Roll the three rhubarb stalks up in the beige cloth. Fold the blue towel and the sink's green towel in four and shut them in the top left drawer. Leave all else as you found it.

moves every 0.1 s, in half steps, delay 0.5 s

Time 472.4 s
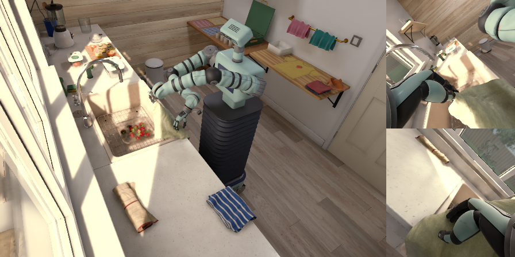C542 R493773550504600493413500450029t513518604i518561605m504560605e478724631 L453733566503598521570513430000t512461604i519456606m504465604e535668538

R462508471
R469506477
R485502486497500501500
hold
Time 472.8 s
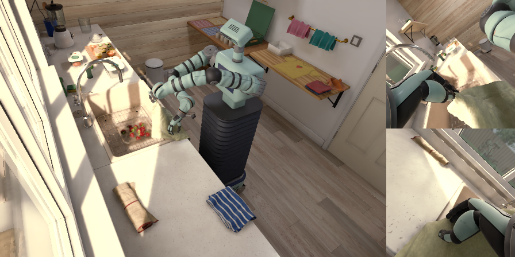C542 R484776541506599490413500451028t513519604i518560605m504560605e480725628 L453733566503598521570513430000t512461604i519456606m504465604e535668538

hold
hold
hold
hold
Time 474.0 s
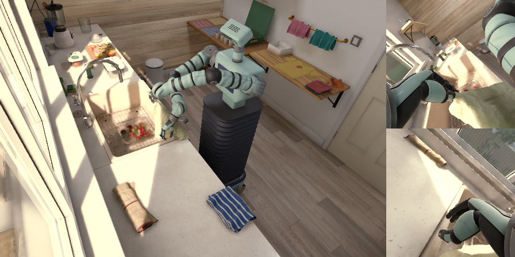C542 R475778535506599488413499451028t513519604i518560605m504560605e481725626 L453733566503598521570513430000t512461604i519456606m504465604e535668538

R507488500507500504500t500492500i500508500m500507500 L504472500501498505500e508492486
R510486499510500506500t500486500i500513500m500513500 L504464500502496508500e512488479
R513486498512500507500t500486500i500514500m500514500 L505462499502496508500
R514484496512500507500 L505458499501496510500
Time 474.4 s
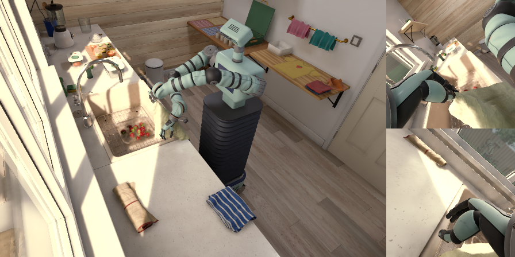C542 R475778535506599488413499451028t513519604i518560605m504560605e481725626 L453733566503598521570513430000t512461604i519456606m504465604e535668538

R515484497514500508500 L505458499503496511500
R514482499514500508500m500501500 L504454500503496511500
R514482499514500508500 L504454500503496511500
R513482498516500509500 L504452500503496511500
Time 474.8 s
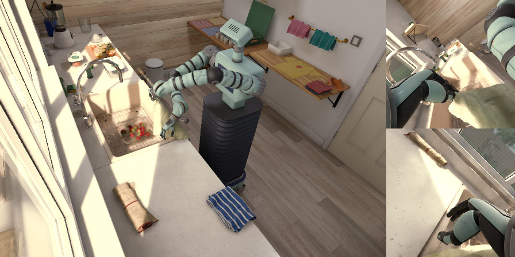C542 R477776535503600494413500450045t513511604i518569605m504569605e483723622 L453728566498598522571517431000t512461604i519456606m504465604e538663534

R514482496516500509500 L504452500503496511500
R515482497514500508500 L506452501502496513500
R514482499514500508500 L507454500503496511500
R514482499514500508500 L504456500503496511500
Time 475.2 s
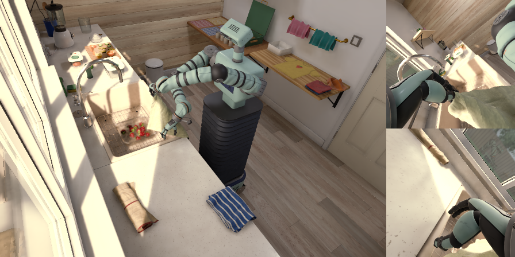C542 R479773534497600504413500450059t513503604i518575605m504576605e485720617 L454718565490597524571524434000t512461604i519456606m504465604e543658531

R512482500514500508500 L503458502503496511500
R512486500512500507500 L504460500501496510500
R512486500510500506500 L504464500502496508500
R509488501509500505500 L503468502503496506500
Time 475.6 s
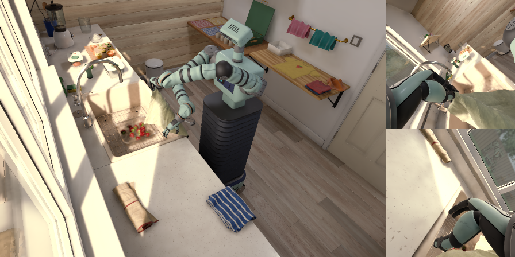C542 R482770534491598516413500450060t513503604i518576605m504575605e489717611 L454709565480595525571531437000t512461604i519456606m504465604e547653529

R506490501507500504500 L502474504501498505500
R505492503505500503500 L501484503
hold
hold
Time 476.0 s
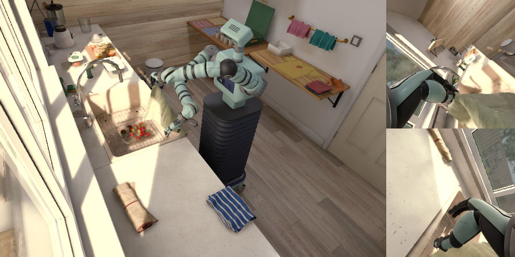C542 R484767533485596525413500450060t513503604i518576605m504575605e494715606 L454700565472592526570538440000t512461604i519456606m504465604e552649527

hold
hold
hold
L502496504
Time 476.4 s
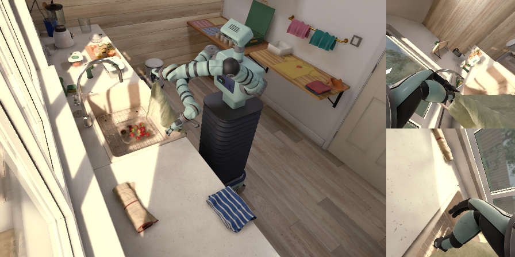C542 R485766533483594530413500450060t513503604i518576605m504575605e495714605 L454696565469591527570541441000t512461604i519456606m504465604e553648527

hold
hold
hold
hold
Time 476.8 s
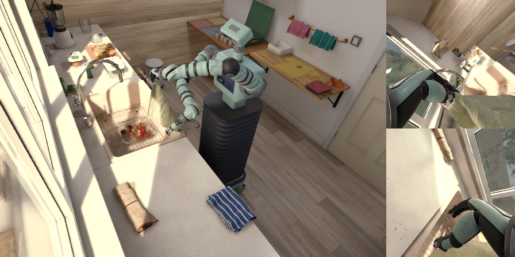C542 R485766533483594530413500450060t513503604i518576605m504575605e495714605 L454696565469591527570541441000t512461604i519456606m504465604e553648527

hold
hold
hold
hold
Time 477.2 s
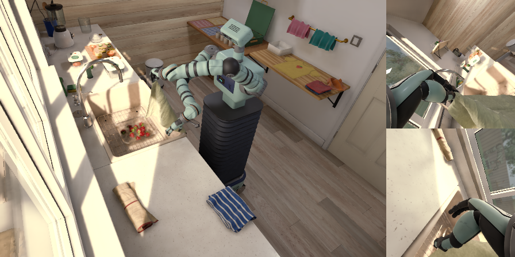C542 R485766533483594530413500450060t513503604i518576605m504575605e495714605 L454696565469591527570541441000t512461604i519456606m504465604e553648527

hold
hold
hold
hold
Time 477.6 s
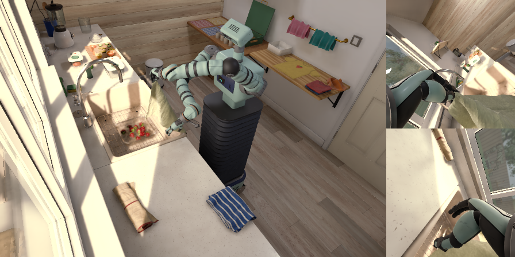C542 R485766533483594530413500450060t513503604i518576605m504575605e495714605 L454696565469591527570541441000t512461604i519456606m504465604e553648527

hold
R516496516495500497500t500507500i500495500m500495500e484496512
R531496530491500492500t500513500i500490500m500489500
R541496538490500490500t500513500i500488500m500488500
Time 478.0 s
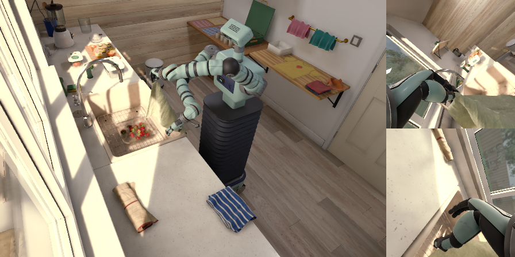C542 R485766533483594530413500450060t513503604i518576605m504575605e495714605 L454696565469591527570541441000t512461604i519456606m504465604e553648527

R548496542489502487500t500506500i500492500m500492500
R551496544489502487500t500505500i500497500m500499500
R553496545489500487500t500499500i500498500m500498500
R551496544489500487500t500503500i500497500m500497500
R546498541491502488500t500505499i500495499m500496499
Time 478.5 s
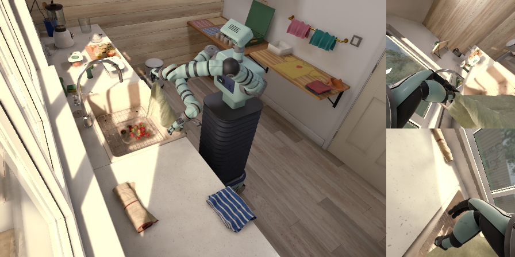C542 R489766537486596526413501450046t513511604i518569605m504569605e490715609 L454696565469591527570541441000t512461604i519456606m504465604e553648527

R538498538494502490500t500501500i500498500m500498500
R528496535496500491500t500502500i500498500m500499500
R518498533498500492500t500507499i500495499m500497499
R509498533t500501500i500499500m500499500 L503496499
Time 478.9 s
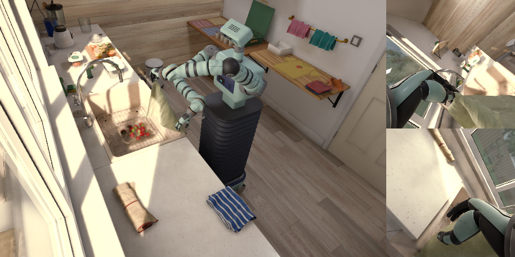C542 R501766546495598517414504450035t513515604i518564605m504564605e485716616 L454696565469591527570541441000t512461604i519456606m504465604e553648527

R502500540502502497500t500508499i500495499m500497499 L506496494499498502500
R499502546503500495500t500497501i500502501m500500501 L509496492
R493502552501500494500 L512496488
R488502556e478508550 L513496486
